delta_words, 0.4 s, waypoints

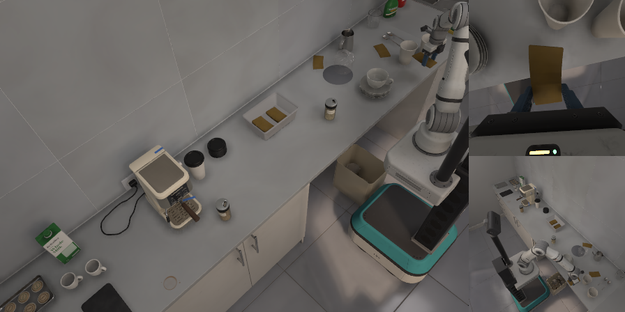R 854 1404 1584, 0 100 1, 83 -1 56, 58. Base. Camera 1534, -8 80 60, 99 11 0

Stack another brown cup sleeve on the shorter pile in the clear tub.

R left 110 up 18 near 39 tipaway 0 close 10 B500500500
